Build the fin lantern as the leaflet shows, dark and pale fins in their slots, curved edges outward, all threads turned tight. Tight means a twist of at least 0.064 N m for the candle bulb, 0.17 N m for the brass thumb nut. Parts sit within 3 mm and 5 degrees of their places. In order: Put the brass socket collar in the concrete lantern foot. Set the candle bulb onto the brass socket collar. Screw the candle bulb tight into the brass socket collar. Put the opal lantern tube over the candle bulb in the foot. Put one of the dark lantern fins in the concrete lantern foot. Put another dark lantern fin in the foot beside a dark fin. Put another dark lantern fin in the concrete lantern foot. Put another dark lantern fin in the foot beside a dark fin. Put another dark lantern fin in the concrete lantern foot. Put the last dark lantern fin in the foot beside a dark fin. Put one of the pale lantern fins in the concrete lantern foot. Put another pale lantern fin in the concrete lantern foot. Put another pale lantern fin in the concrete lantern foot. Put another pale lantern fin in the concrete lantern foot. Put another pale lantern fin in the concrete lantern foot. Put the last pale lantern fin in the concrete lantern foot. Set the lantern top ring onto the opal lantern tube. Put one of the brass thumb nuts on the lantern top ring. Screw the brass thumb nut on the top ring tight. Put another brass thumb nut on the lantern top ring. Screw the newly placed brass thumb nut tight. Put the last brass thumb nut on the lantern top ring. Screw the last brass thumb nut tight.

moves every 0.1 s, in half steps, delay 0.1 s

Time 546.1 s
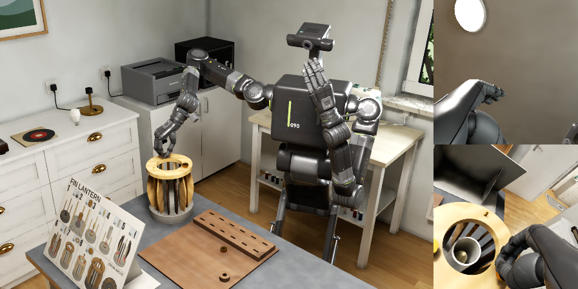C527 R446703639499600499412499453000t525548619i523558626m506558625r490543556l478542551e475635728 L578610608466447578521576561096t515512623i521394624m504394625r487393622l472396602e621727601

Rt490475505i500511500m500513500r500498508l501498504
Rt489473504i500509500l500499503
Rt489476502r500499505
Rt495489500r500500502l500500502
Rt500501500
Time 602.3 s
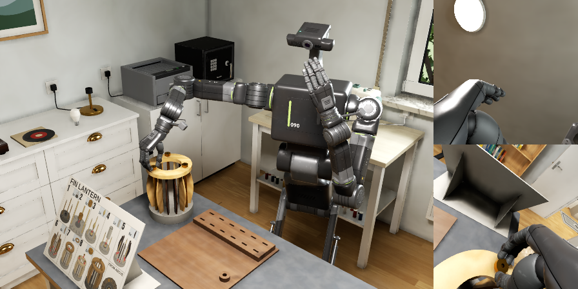C527 R436703614501600499416500446016t514530624i524563625m507562626r490542556l478541551e461657707 L578610608466448578521576561096t515512623i521394624m504394625r487393622l472396602e621727600

R499496498503620501500
R501498497503608503500
R499496498503590501500
R499496498503556501500t503515496r500501499l500501499
R499496498503524501500
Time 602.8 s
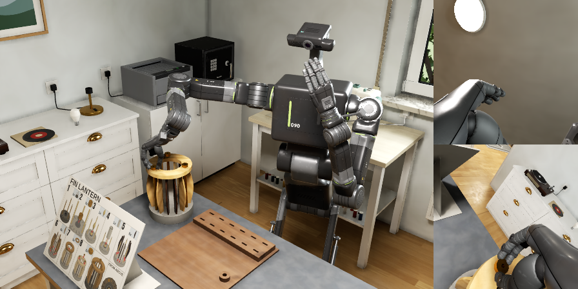C527 R436703614500600499407501537017t514530624i524562625m507561626r490542556l478541551e457648684 L578610608466447578521576561096t515512623i521394624m504394625r487393622l472396602e621727600

hold
hold
hold
Rt502509498i499498499m499496498
Rt500501500i500499500m500499500
Rt500499500i500501500m500501500
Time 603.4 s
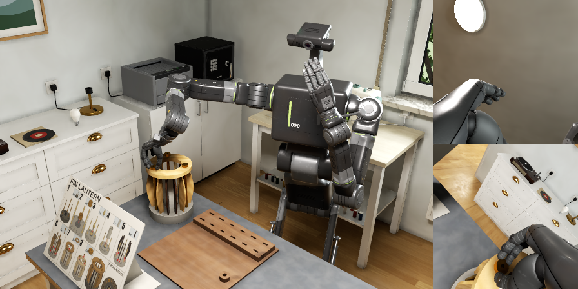C527 R436703614500600500411500546018t514529625i523562625m506562626r490543555l478542551e457648681 L578610608466448578521576561096t515512623i521394624m504394625r487393622l472396602e621727600

Rt500499500i500502500m501502500
Rt500499500i500503500m500502500
Rt500498500i500503500m500503500
Rt501494499i500506500m500508499r500499502l500499501
Rm500507499r500498506l501497503
Rt501497500r500499505l500498504
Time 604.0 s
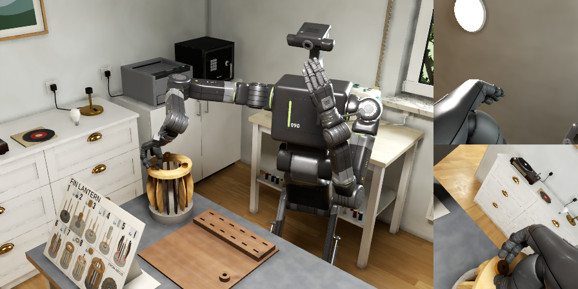C527 R436703614500600500411500546026t514525625i524566625m506566626r490542556l478542551e457648680 L578610608466448578521576561096t515512623i521394624m504394625r487393622l472396602e621727600

Rt501500500m500501500r500499507l501498506
R504498501500486500500
R504498501500456500500r500499505l501500504
R503498501500424500500t500501500r500500502l500500502
R503496501500398500500l500500502
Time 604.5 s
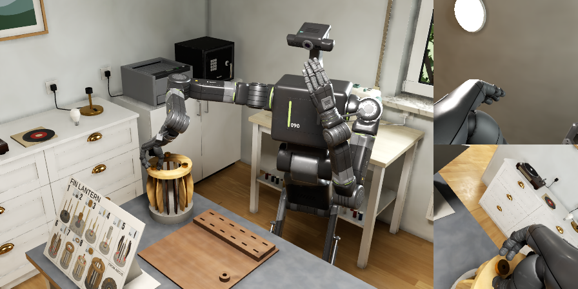C527 R436703614500600500404500528032t515523624i524570625m507570625r490540565l479539558e457650688 L578610607466447578521576561096t515512623i521394624m504394625r487393622l472396602e621727600

R503496503500386500500r500500501
R505496502500380500500
R504496501498384501500
R504498499498392501500
R502498499497402499500
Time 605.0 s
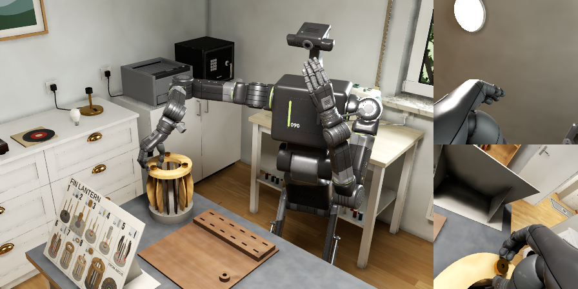C527 R436703614500600501418501443032t515523624i524570625m507570625r490540566l478539560e460657707 L578610608466448578521576561096t515512623i521394624m504394625r487393622l472396602e621727600

R500498500497406499500
R500496500497408499500
R500498500498408501500
R502496499498406501500
R502498499500406500500
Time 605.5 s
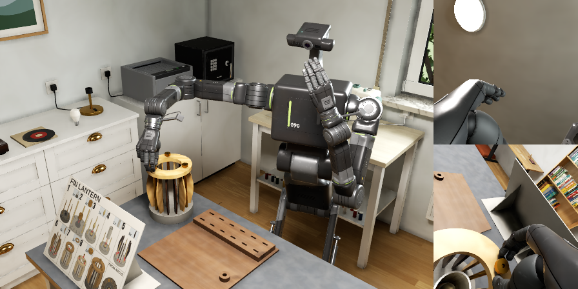C527 R436703614500600501487501401032t515523624i524570625m507570625r490540566l478539560e462658711 L578610608466448578521576561096t515512623i521394624m504394625r487393622l472396602e621727600

R501498497500402500500e480472435 Le496500501
R501498497500392500500
R499492498498384501500
R502498499500380500500
R504498499500382500500e497476374
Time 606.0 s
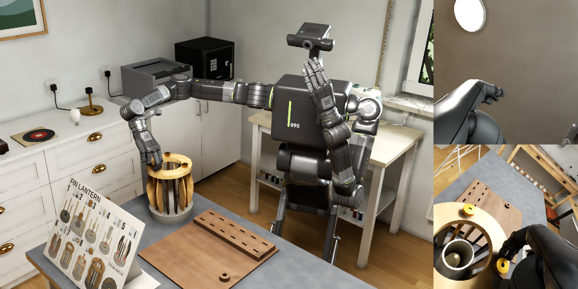C527 R436703614499600500570500429032t515523624i524570625m507570625r490540566l478539560e458652693 L578610608466448578521576561096t515512623i521394624m504394625r487393622l472396602e620727601

R504500499502398499500
R504498501502422499500t500504500i500497500m500496500
R505500502502458499500t500505500m500495500
Ri500497500
Rt500504500i500497500m500495500
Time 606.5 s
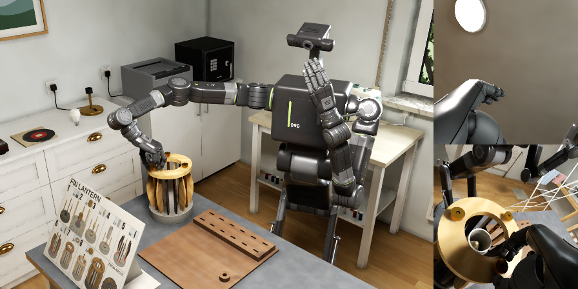C527 R436703614501600499600499497026t515526624i524568625m507567625r490540566l478539560e458649670 L578610607466447578521576561096t515512623i521394624m504394625r487393622l472396602e620727601

Rt500504500i500497500m500495500
Rt500504500i500497500m500495500
Rt500499500i500497501m500501500
Ri500497501
Ri500496500
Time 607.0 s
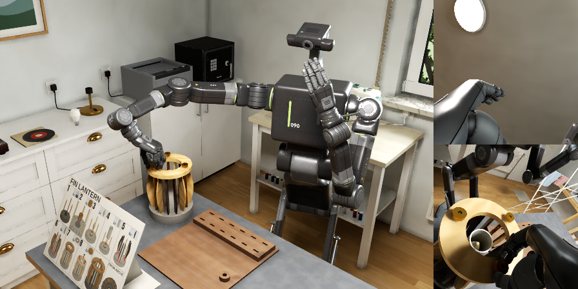C527 R436703614500600500600500497020t515529625i524564625m507564626r490540566l478539560e458649670 L578610608466448578521576561096t515512623i521394624m504394625r487393622l472396602e620727601

Ri500493500
Rt500505499i500497499m500497499r500500499
Rt500508498i499496498m500496498r500500497l501500498
R500498500501512502500
R502498499501540502500m499497499r500500497l501500497
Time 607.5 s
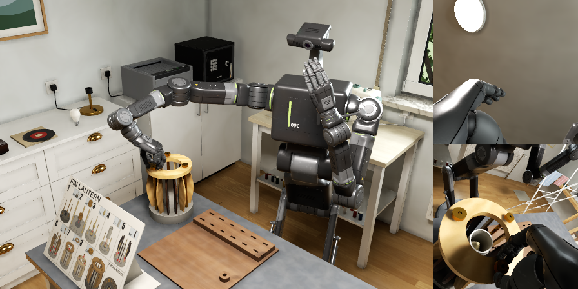C527 R436703614500600500600500497018t515529624i524561626m507564625r490540565l479539559e458649670 L578610608466448578521576561096t515512623i521394624m504394625r487393622l472396602e620727601

R503496501500572500500t501507498i499495498m499496499r500500497l501500497
R503496501498600501500t501508498i499494498m499495499r500500497e497508607
R503496501498614501500t501509498m500494498r500500497l500500498
R503496501498620501500t501510498i499493498r500500497l500500498
R502496499498618501500t502512497i498492498m500493498l500500498
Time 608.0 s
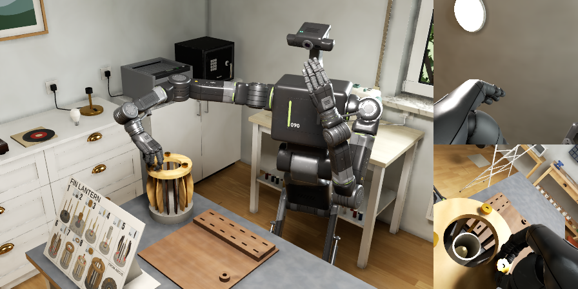C527 R436703614499600501571501429017t515531624i524562625m506564625r490540560l479539555e458652696 L578610608466448578521576561096t515512623i521394624m504394625r487393622l472396602e620727601

R504496499498608501500r500501497l500501498
R502496499498600501500l500501498
R501496497498594501500m500493497
R501498497498592501500
R501496497498592501500t501512496r499501499l500501499
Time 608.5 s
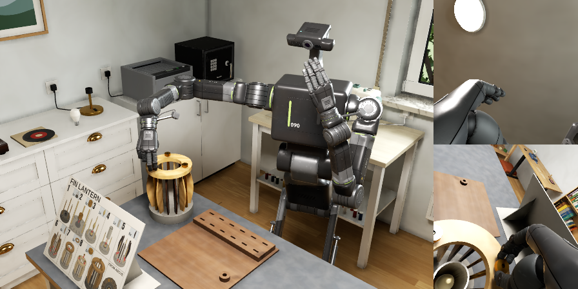C527 R436703614500600501496501400016t515531624i524562626m506563625r490541557l479540552e462658710 L578610608466448578521576561096t515512623i521394624m504394625r487393622l472396602e620727601

R501496497500594500500
R501496497500594500500
R501496497500600500500r500502499l500501499
R499496498500608500500
R500496500500616500500e480464418
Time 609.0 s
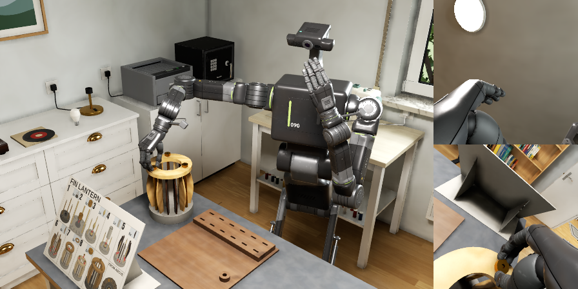C527 R436703614501600500418501443016t515531624i523561625m506563625r490542556l478542551e460656705 L578610608466448578521576561096t515512623i521394624m504394625r487393622l472396602e620727601

R500496500501620502500 Le502500495
R500496500501618502500e487450395
R500496500501604502500
R500494500500580500500
R502496499500546500500
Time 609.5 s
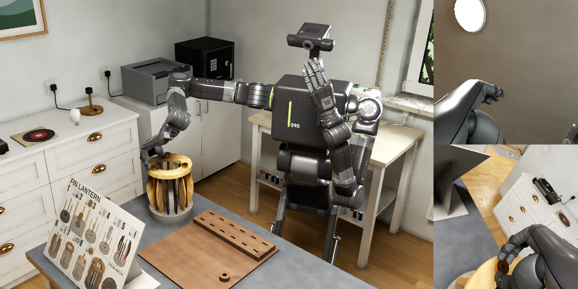C527 R436703614500600499404500528016t514530624i523560625m506563625r490543556l478542550e457648686 L578610608466447578521576561096t515512623i521394624m504394625r487393622l472396602e621727600

R503496501t502514496i500495498
hold
Rt502512497m500495498
Ri499496499
Rt501505499i499498500m500498499
Rt500499500i499500500m499500500
Ri500501500m500501500
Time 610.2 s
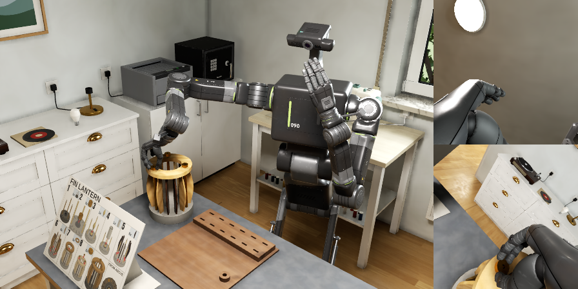C527 R436703614500600500411500546018t514529624i524561626m506564625r490543556l478542550e457647680 L578610608466448578521576561096t515512623i521394624m504394625r487393622l472396602e621727600

Rt500498500i500502500m500502500
Rt500498500i500502500m500502500
Rt500496500i500504500m500504500
Rt501495500i500507500m500505500r500498504l500498504
Rt501497500i500507500l500499503
Rr500498507l501498506
Rr500500504l501499502
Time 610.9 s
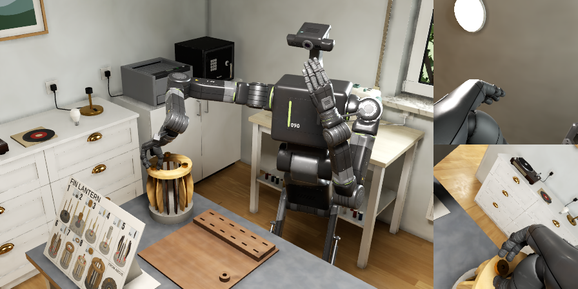C527 R436703614500600499411500546031t514523624i524569625m506570625r490541559l478541553e457647681 L578610608466448578521576561096t515512623i521394624m504394625r487393622l472396602e621727600

R503498501500478500500r500500504l501498503
R503498503500446500500r500500502l501499503
R502496506500414500500r500500502
R504496505500394500500r500500502
R503496503500382500500l500500501
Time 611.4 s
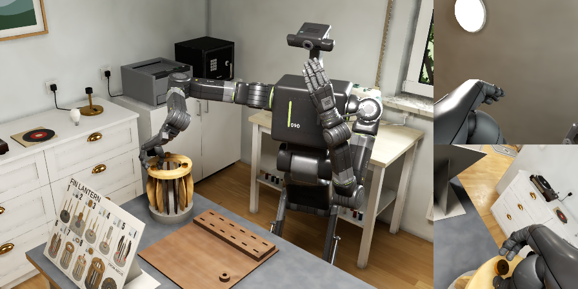C527 R436703614500600500401500515032t514523624i524570625m506570625r490541564l479538558e457649690 L578610607466447578521576561096t515512623i521394624m504394625r487393622l472396602e621727600

R503498501500380500500r500499501
R502498499498386501500
R502496499498396501500
R502496499498402501500l500501501
R501498497498406501500
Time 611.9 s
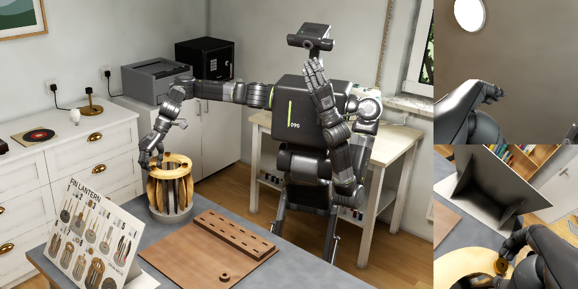C527 R436703615500600501433501426032t514523624i524570625m506570625r490540566l479538559e462658710 L578610608466448578521576561096t515512623i521394624m504394625r487393622l472396602e621727600

R501498497497408499500
R500498500497410499500
R502496499497408499500
R501496497500406500500
R501498497500398500500e478466425 Le498500501
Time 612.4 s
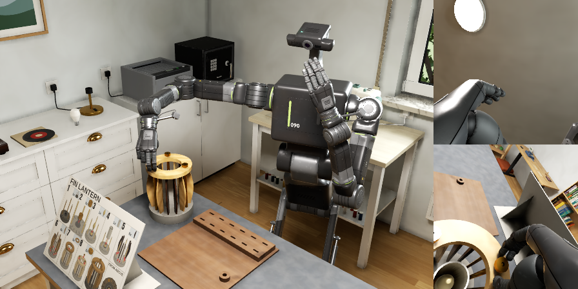C527 R436703615500600500516500401032t514523624i524570625m506570625r490540566l479539560e460657706 L578610608466448578521576561096t515512623i521394624m504394625r487393622l472396602e621727600

R501498497500388500500
R501494497498382501500
R504498499500378500500
R504498499500386500500e497484374
R504498499502404499500
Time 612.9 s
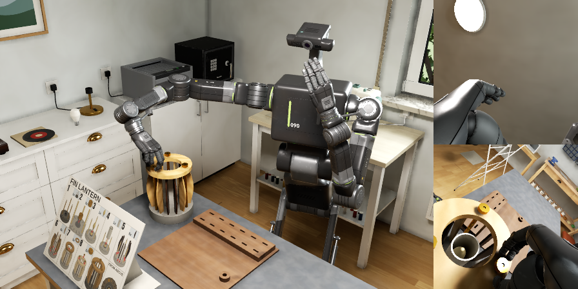C527 R435703614500600499592500460032t514523624i524570625m506570625r490540566l479539560e457649679 L578610608466448578521576561096t515512623i521394624m504394625r487393622l472396602e621727601

R504498501503434501500
R505500502503468501500
hold
hold
hold
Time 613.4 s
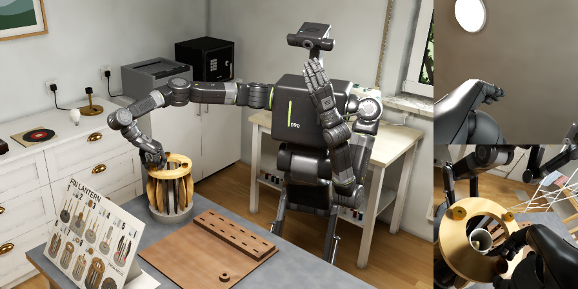C527 R436703614500600500600500497032t514523624i524570625m506570625r490540566l479539560e458649670 L578610608466447578521576561096t515512623i521394624m504394625r487393622l472396602e621727601

hold
R504500499t501502500i500497500m500498500
Rt501508500i500495500m500492500
R504500501t500510500i500495500m500490500
Rt500504500i500495500m500495500
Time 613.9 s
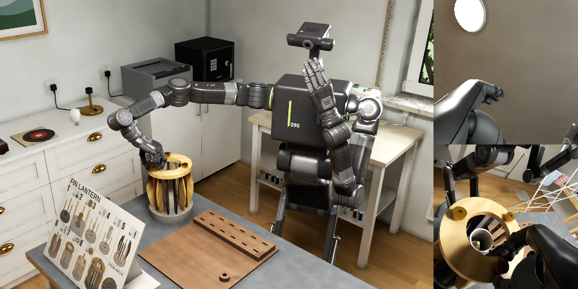C527 R436704614500600500600500497027t515526624i524568625m506568625r490540566l479539560e458649670 L578610608466447578521576561096t515512623i521394624m504394625r487393622l472396602e621727601

Rt500498500i500495500m500496500
Rt501505499i500497499m500497499
Rt502518494i499493497m500491496r500500498l500500498
Rt503531488i498488495m499487493r500500497l501500497
R503496501500504500500t503530488i498488496m499487494
R503496501500530500500t503522492i498491497m500490495r500500497l501501497
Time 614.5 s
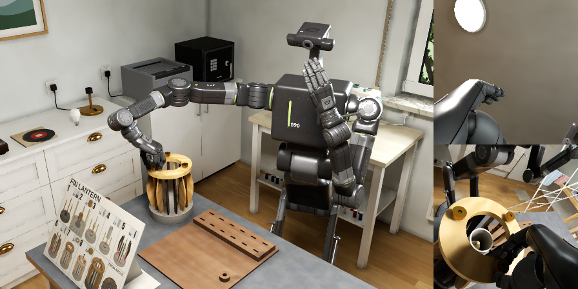C527 R436704614500600500600500497015t514531624i524562625m506561625r490540564l479539558e458649670 L578610608466447578521576561096t515512623i521394624m504394625r487393622l472396602e621727601

R503496503498562501500m500490496r500500497e495498565
R503496503498594501500i498490497l500500498
R503496503500612500500t503524491i498488496m499488495r500500497l500500498
R503496503500620500500t504527489i498487496m500486494l500500498
R503498501498618501500t504530487i498485495m500485493r500501497l500501498
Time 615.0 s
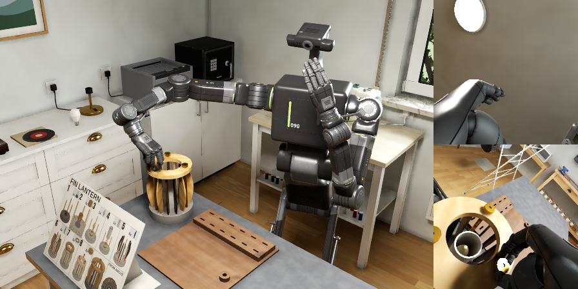C527 R436704614500600501581501442016t514532624i523563625m506562625r490540560l479540555e457650688 L578610608466448578521576561096t515512623i521394624m504394625r487393622l472396602e621727600

R504496501498610501500l500501498
R504496501498602501500l500501498
R504496501498594501500t506529488r500501499l500501498
R502496499498586501500t507528488i497487495
R502496499498576501500t508527489i497488495m498485493r499501499
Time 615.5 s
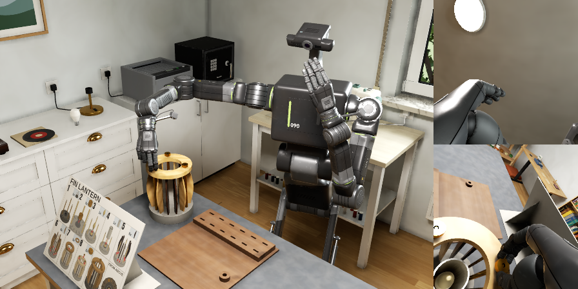C527 R436704614500600500502500400015t512532623i524562625m507562625r490541557l478541552e461658710 L578610608466448578521576561096t515512623i521394624m504394625r487393622l472396602e621727600

R502496499501556502500t508526490i498489496r499501499
R502496499501540502500t508525490m498486493
R500496500500538500500t509525490i498490496r500501499
R500496500500544500500
R500496500500546500500
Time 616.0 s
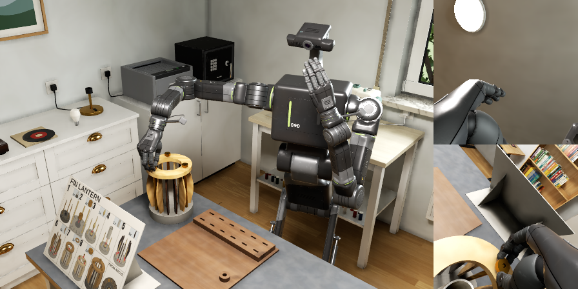C527 R436704614500600500455500411015t512532623i524561624m505563625r490542556l478542551e463659713 L578610608466448578521576561096t515512623i521394624m504394625r487393622l472396602e621727600

R501496497500546500500t508527489i497487495m501486494
R500496500500546500500t507529488i497486495m501485493
R500496500500546500500t508529487
R500498500501546502500t509529488
R500498500501546502500i497488496
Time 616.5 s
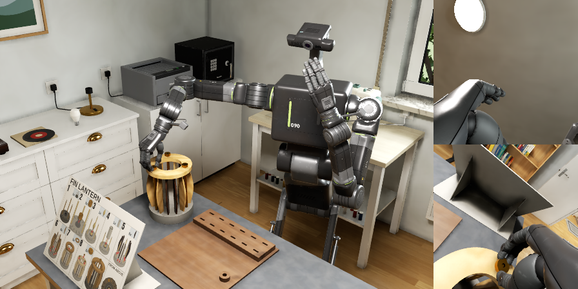C527 R436704614500600499424500435014t512532623i524561624m506562625r490543556l478542551e461658710 L578610608466448578521576561096t515512623i521394624m504394625r487393622l472396602e621727600

R500496500502546499500t511527489i497489496m499485493
R501496502502546499500e490478465 Le500498500
R501498502502546499500t513525491i497490497m499486494
R502496499500546500500t513524491m499488495
R504498499500546500500t513523491m499489495
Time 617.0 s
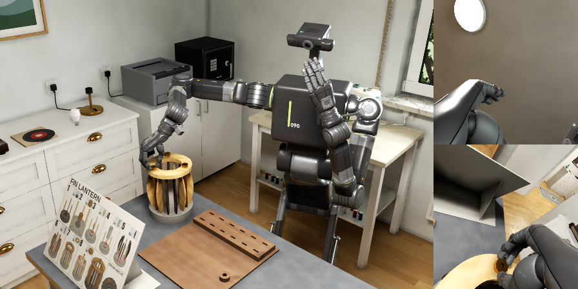C527 R436704615500600500404500472013t511532623i524562625m506559624r490543556l478542551e459653700 L578610608466448578521576561096t515512623i521394624m504394625r487393622l472396602e621727600

R504498494500544500500t512521492i498489496m499494497
R504498494502538499500t513519494i498490497m500496498
R504496492502528499500t514518494i498489496m500497499
R503496490500514500500t514517494m500499500
Rt514516495
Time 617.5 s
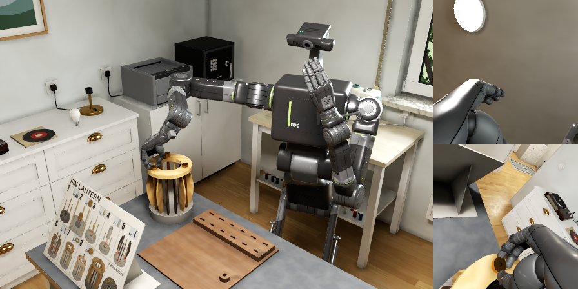C527 R436704616499600500400499503010t511534623i524563625m506556623r490543556l478542551e458651693 L578610608466448578521576561096t515512623i521394624m504394625r487393622l472396602e621727600

Rt513515495
Rm500499500
Rt511513496i498491497m500500499
Rt505505499i499496499m500500499
Rt500499500i500501500m500501500
Ri500501500
Rt502498500i500502500m500502501
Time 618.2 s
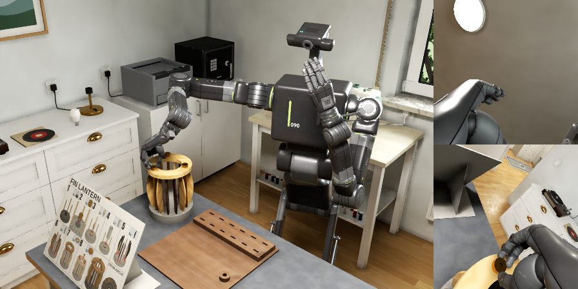C527 R436704615499600500400499505013t509532623i524564625m506557623r490543556l478542551e458650693 L578610608466448578521576561096t515512623i521394624m504394625r487393622l472396602e621727600

Rt503498500i500502500m500502500
R504498494t503496500i500505500m500505500r500500501
Rt505493501i500506500m500511501r500497503l500499501
Rt506493501i500504500m501513501r500498506l501498505
Rt504496501m501510502r500499504l500498504
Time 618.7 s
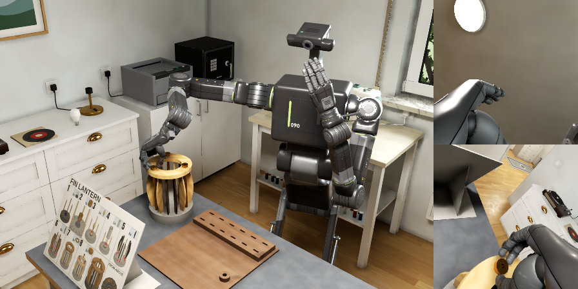C527 R436704614499600500400499504030t513524624i524570625m506568624r490540559l478541552e457650692 L578610608466448578521576561096t515512623i521394624m504394625r487393622l472396602e621727600

Rm501503501r500500503l501499506
R503498501500476500500m500499501r500500502
R504498499500446500500t500501500m500498500l501499504
R504498499500416500500r500500502l500500502
R504498501500398500500r500500502
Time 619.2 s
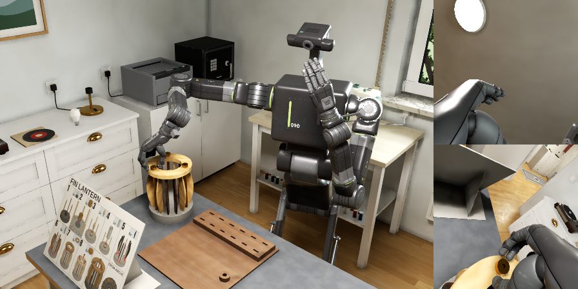C527 R436704614500600500402500480032t515523624i524570625m506571625r490540563l479539559e458652697 L578610608466448578521576561096t515512623i521394624m504394625r487393622l472396602e621727600

R503496503500392500500r500500502l500500501
R503496501498396501500r500500502
R502496499498406501500
R502498499498414501500r500500501
R501498497497434499500
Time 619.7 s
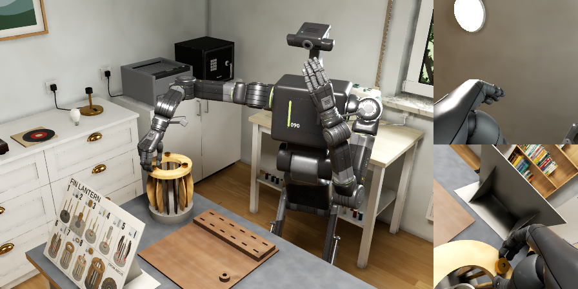C527 R436704614500600501453500412032t515523624i524570625m506571625r490540565l479539560e462659712 L578610608466448578521576561096t515512623i521394624m504394625r487393622l472396602e621727600

R501496497497464499500
hold
hold
hold
R502500499
Rt500503500i500498500m500497500
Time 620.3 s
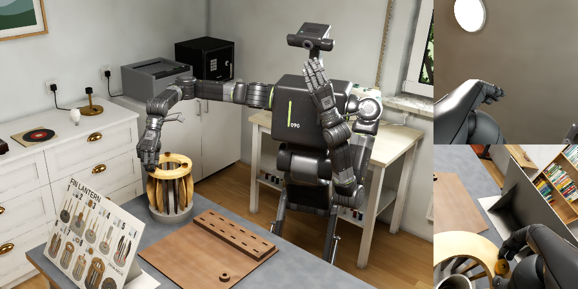C527 R436703614500600499474499403032t515523624i524570625m506571625r490540566l479539560e462659712 L578610608466448578521576561096t515512623i521394624m504394625r487393622l472396602e621727600

Rt500508500i500492500m500492500
Rt500503500i500499500m500498500
Rt501514497i499493499m500494498r500500498l500500498
Rt500499500i500497500m500496500r500500501l501500500
Rt500499500i500496500r500500501
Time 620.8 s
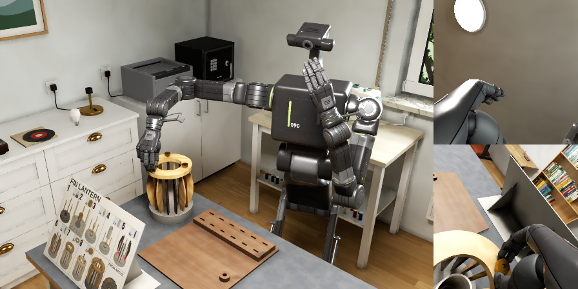C527 R436704614500600499474500403020t515530624i523565625m506565625r490540565l478539559e462659712 L578610608466448578521576561096t515512623i521394624m504394625r487393622l472396602e621727600

Rt500505499i500499500m500499500r500500501
Rt502520494i499494498m499494497r500500498l500500498
Rt503530488i498489495m499490494r500500497
Rt503530488i498488495m499489494r500500497l501500497
R502498499501502502500t504530487i498486495m500487494r500500497l501500497
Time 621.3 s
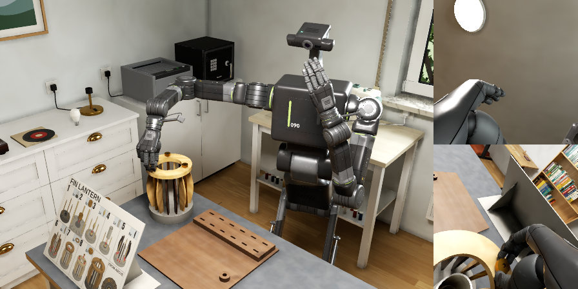C527 R436704614500600499474500403016t514532623i524563625m506563624r490540564l479539558e463659713 L578610608466448578521576561096t515512623i521394624m504394625r487393622l472396602e621727600

R501496497501512502500r500500497
R501496497500522500500r500500497l500500498
R503496497500534500500t505529487r500500497l500500498
R501498497500540500500
R501498497500544500500t507529487r500501497l500501498
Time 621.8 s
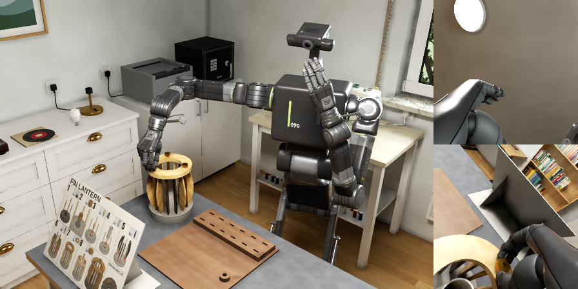C527 R436704614500600500457500410015t512532623i524562625m507563624r490540560l479539554e463659713 L578610608466448578521576561096t515512623i521394624m504394625r487393622l472396602e621727600

R501496497500544500500
R499498498500544500500t509530487i497489496m498485493l500501498
R497498499500544500500
R496498499502544499500r499501499l500501499
R496498501503546501500
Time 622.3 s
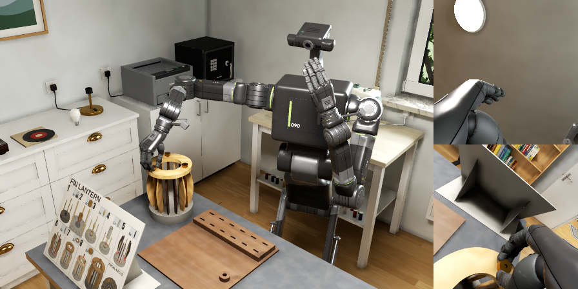C527 R437704613500600499428500431014t513533623i523559624m506565625r490541557l479540552e462658710 L579610608466448578521576561096t515512623i521394624m504394625r487393622l472396602e621727600

R494498502503546501500
R495498504501546502500t510529488i499492497m499482492r500502499l500501499
R495498504500542500500
R495496504500534500500t512528488m500483492
R494496502502520499500
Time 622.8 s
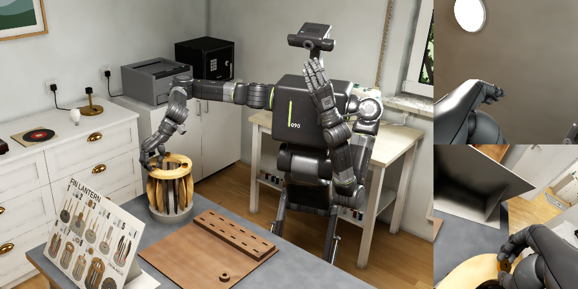C527 R437704613500600499408500461013t510533623i524558624m504564625r490543556l478542551e460656704 L578610608466448578521576561096t515512623i521394624m504394625r487393622l472396602e621727600

Rt514527489i497493497m501484493
R497498503
hold
Rt515526489m500485493
R497498503503510501500
R497498503503522501500
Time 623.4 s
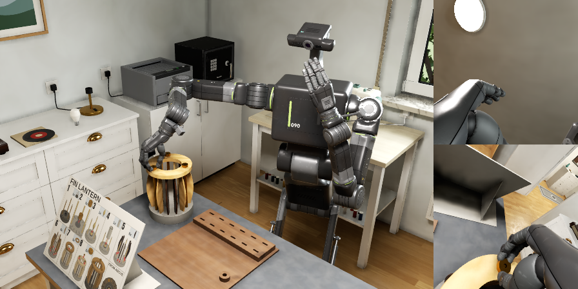C527 R437704613500600499406500466014t511533623i524560624m506564625r490543556l478542551e459655702 L578610608466448578521576561096t515512623i521394624m504394625r487393622l472396602e621727600

R497498503500534500500
R497498503500542500500t515527489e495484468
R497498503502544499500
R497498503502542499500t516527488
R499498504502530499500t505526489i498490497m499480491
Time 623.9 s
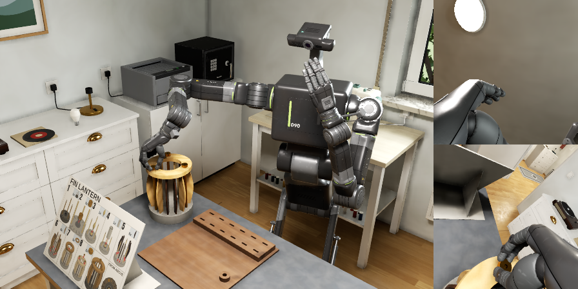C527 R436704613500600499400500494005t524540621i523557623m507564625r490543556l478542551e458653695 L578610608466447578521576561096t515512623i521394624m504394625r487393622l472396602e621727600

Rt493514493i499491497m499485494
R513494506502504499500t492509496
Rt492507497i499491497m498489496
R512496504t492503500i499493498m499491497
Rt491500501i499494498m499492497
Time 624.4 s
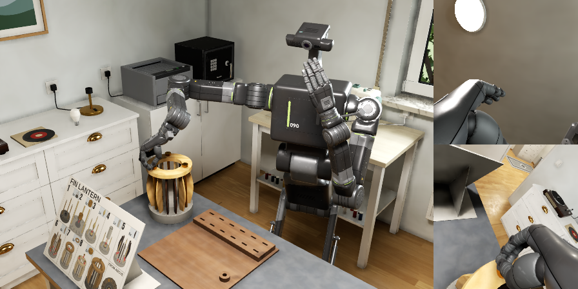C527 R435704613500600499400500505000t526552617i523557624m506560624r490543556l478542551e457652692 L578610608466447578521576561096t515512623i521394624m504394625r487393622l472396602e621727600

Rt491498502i500495499m500492497
Rt491494503i500496499m500493498
Rt492491505i500498500m500495499
Rt492488505i500499500m500497499r500500501l500500501
Rt490480506i500505500m500503499r500497503l500500503
Rt489473506i500510500m500509500r500498508l500499505
